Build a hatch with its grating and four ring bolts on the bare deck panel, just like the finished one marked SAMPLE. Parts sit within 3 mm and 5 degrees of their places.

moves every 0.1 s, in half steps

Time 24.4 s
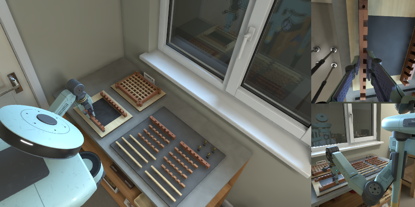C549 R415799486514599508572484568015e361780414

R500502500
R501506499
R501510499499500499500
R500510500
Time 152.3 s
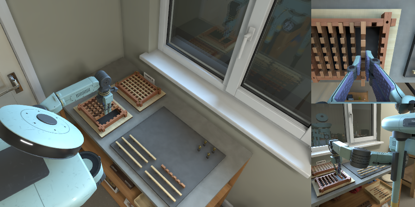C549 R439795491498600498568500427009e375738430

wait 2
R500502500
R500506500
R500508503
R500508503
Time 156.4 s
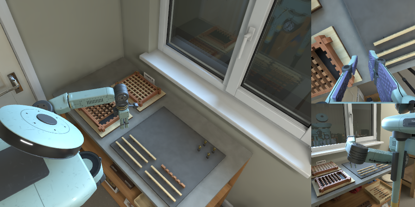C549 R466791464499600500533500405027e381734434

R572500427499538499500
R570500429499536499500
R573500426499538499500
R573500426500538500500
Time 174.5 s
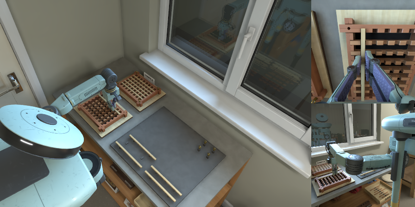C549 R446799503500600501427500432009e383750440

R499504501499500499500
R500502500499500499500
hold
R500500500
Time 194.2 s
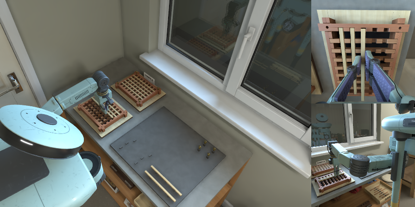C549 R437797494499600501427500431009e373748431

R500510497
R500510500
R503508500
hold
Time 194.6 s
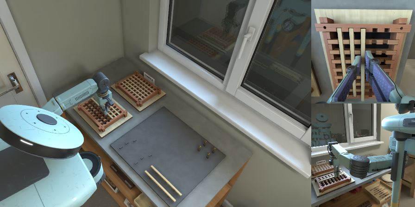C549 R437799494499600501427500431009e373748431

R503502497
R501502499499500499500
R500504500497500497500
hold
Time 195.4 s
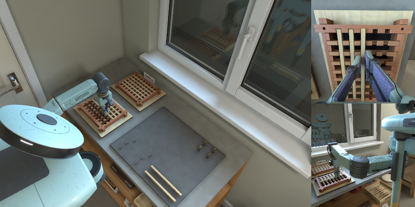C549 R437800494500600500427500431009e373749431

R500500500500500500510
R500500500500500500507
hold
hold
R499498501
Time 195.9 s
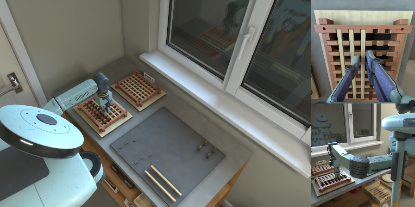C549 R437800494500600500427500431017e373749431

R499492501
R500490500
R500492500
hold
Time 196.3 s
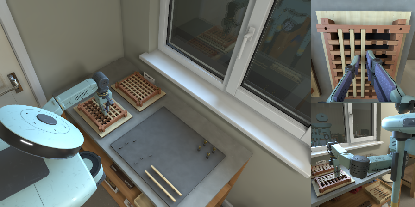C549 R437798494500600500427500431017e373749431

hold
R500500500500500500490
hold
hold
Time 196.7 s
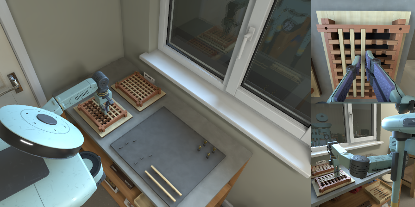C549 R437798494500600500427500431009e373749431

hold
hold
R500506500
R500510500
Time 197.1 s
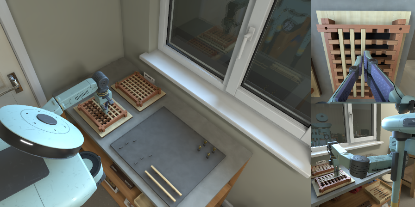C549 R437798494500600500427500431003e373749431

R500512500
R500510500
hold
R501504499
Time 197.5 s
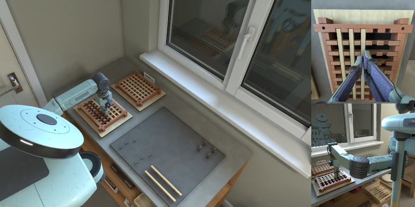C549 R437800494500600500427500431002e373750431

hold
hold
R503488497
R508472491
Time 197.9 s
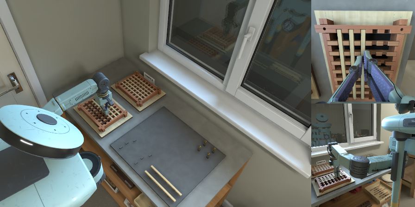C549 R437799494500600500427500431003e373749431

R526460470
R544458445500500500523
R559470429
R567484420
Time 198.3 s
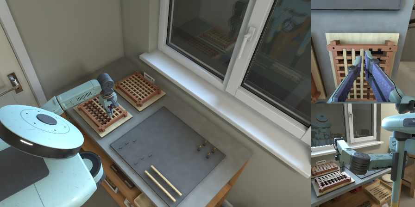C549 R447791482500600501427500431011e374744430

R573494414
R571498416
R571500416e522480515
R571500416
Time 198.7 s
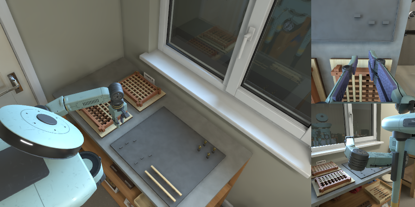C549 R462791464500600501427500431026e377741433

R573500414
R571500416
R573500414
R571500416
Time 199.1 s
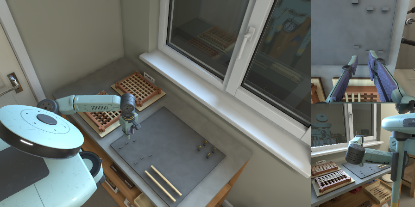C549 R477791446500600501427500431026e386736439

R571500416
R573500414
R571500416
R571500416e595500543
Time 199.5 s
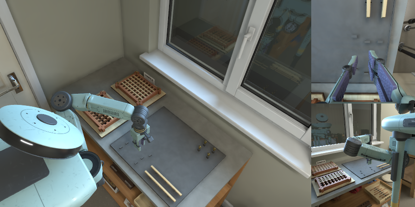C549 R492791428500600501427500431026e402730446

R571500416e602506541
R574500416e611496531
R574500413e620506528
R574500413e624508521
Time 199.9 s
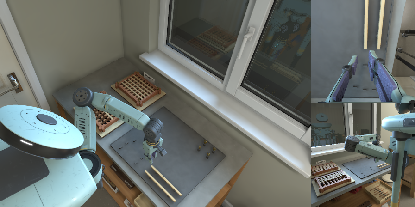C549 R507791410500600500427500431026e426730453

R571502416e620498506
R573502414e629512501
R571506416e629516492
R570514417
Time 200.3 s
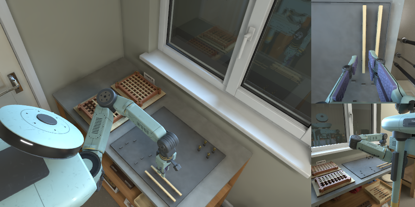C549 R522792392499600500427500431026e453732453

R558526433
R544534448
R525530471
R510522490
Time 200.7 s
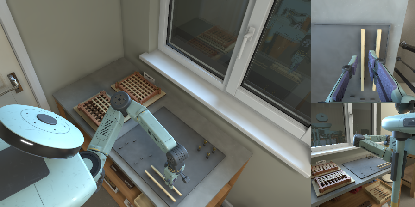C549 R530798382500600500427500431026e469732449

R500512500
hold
hold
R501500501
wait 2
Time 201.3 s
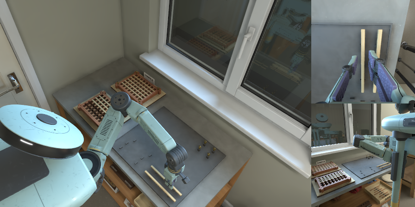C549 R530799382500600500427500431026e469733449

R500508500
R500518500
R501526501
R501528501
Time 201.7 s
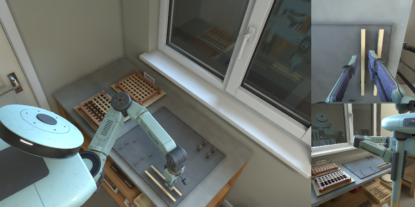C549 R530802382500600500427500431026e470734449

R500522500
R500514500
R500506500
hold
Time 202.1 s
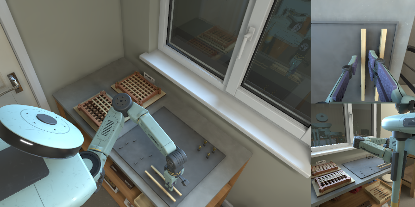C549 R531806383500600500427500431026e470736449

hold
R500500500500500500474
hold
hold
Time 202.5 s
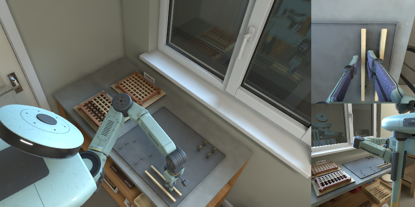C549 R531806383500600500427500431016e470736449

hold
hold
hold
hold
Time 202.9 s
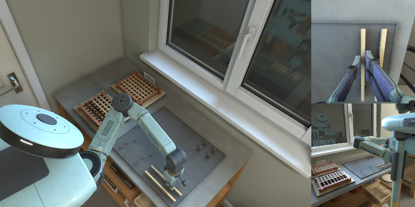C549 R531806383500600500427500431010e470736449

hold
R500492500
R500478500
R493458507
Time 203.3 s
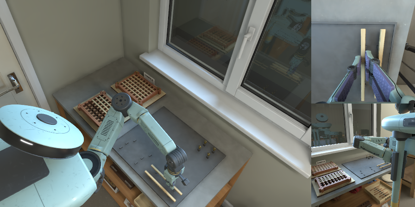C549 R530803383500600500427500431009e470735449

R479438522
R460438542
R442454561
R433474574
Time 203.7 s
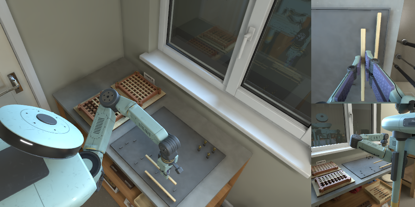C549 R521791393501600500427501431009e456731452

R426488581
R423498581
R423502581
R425500583
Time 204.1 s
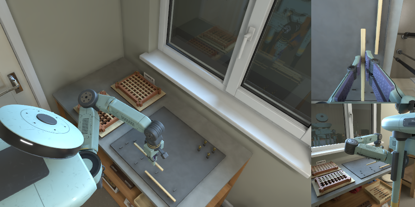C549 R507791408501600500427500431009e430736455

R426500581
R425502583503500503500
R424502580
R426500581e397506460
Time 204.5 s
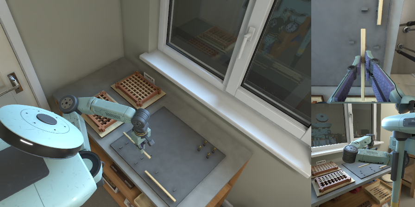C549 R492791425500600500427500431009e407743452

R425500583e400498452
R425500583e412508453
R426500578e425502451
R427502580e429488447
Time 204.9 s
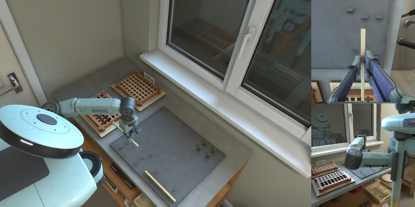C549 R474790444500600500427500431009e387744442

R426500581501500501500e441494452
R426500581
R427500580e458498460
R426502581e465480459
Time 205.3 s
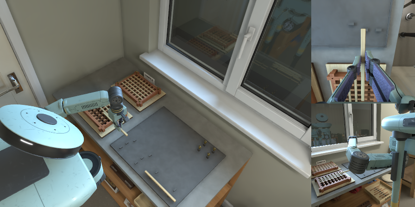C549 R459791461500600500427500431009e375744432

R424500580e472486465
R423500581501500501500
R425504583
R429508578
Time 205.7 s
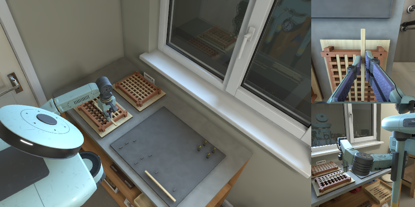C549 R443791478500600500427500432009e370744427

R431514576503500503500
R447518560
R464526541
R482524522
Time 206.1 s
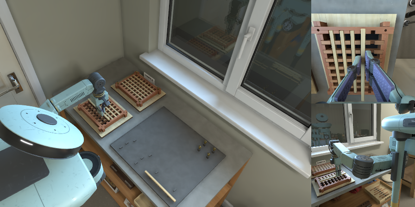C549 R432795489499600501427500432009e369747426

R495516509
R500508503
hold
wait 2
R501500499
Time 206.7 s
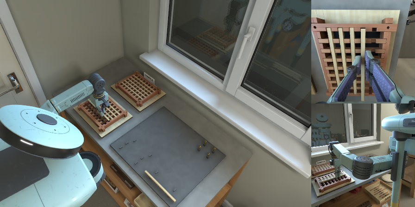C549 R432797490499600501427500432009e369748426

R501504499
R501508499
R501510499
R501508499
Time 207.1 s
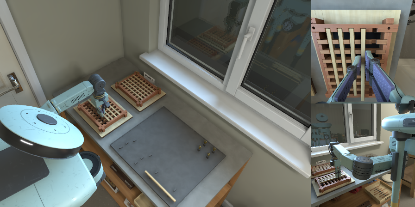C549 R432798490498600501427500432009e369749426

R501506499
R501504499499500499500
hold
R500502500497500497500
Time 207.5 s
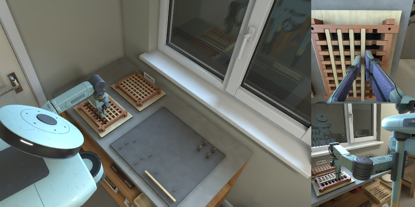C549 R432799489499600501427500432009e369749426

R500504500
hold
hold
hold
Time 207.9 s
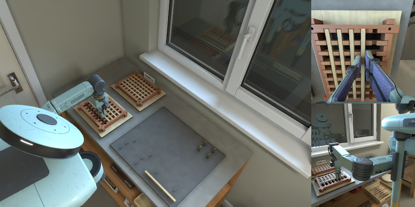C549 R432800489500600500427500432009e369750426

R500500500500500500510
R500500500500500500507
hold
hold
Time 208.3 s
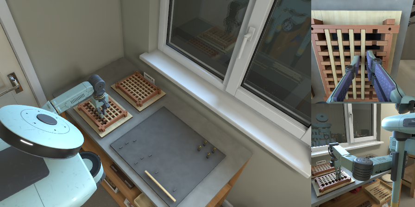C549 R432800489500600500427500432016e369750426

hold
R500494500
R500490500
R500492500
R500496500
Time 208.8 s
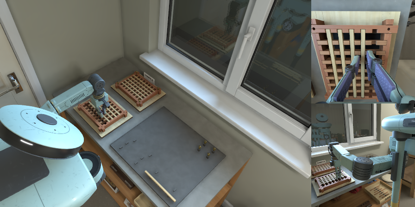C549 R432798489500600500427500432017e369749426

hold
R500498500500500500490
hold
hold
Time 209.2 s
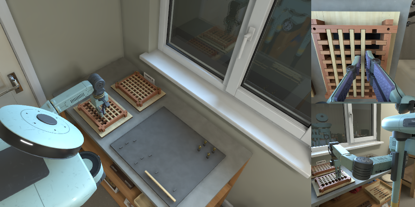C549 R432798489500600500427500432009e369749426

hold
hold
hold
R500504500
R500508500
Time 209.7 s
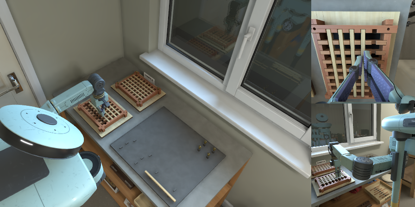C549 R432798489500600500427500432003e369749426

R500512500
R500512500
R500508500
hold
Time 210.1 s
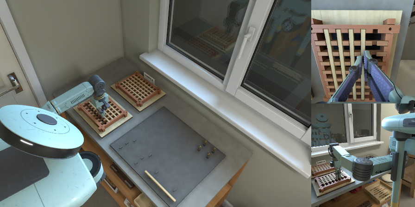C549 R432800489500600500427500432002e369750426

hold
R503486497
R508470491
R523460470
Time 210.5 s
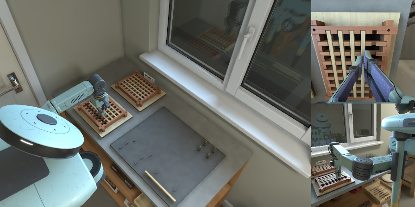C549 R433797489500600500427500432003e369749426

R544458445500500500523
R559470426
R567482417
R568494413
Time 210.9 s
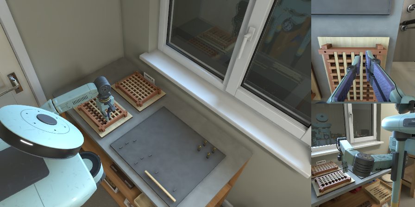C549 R444791475500600500427500432016e369744426

R568498413
R570500412
R572500412
R572502412
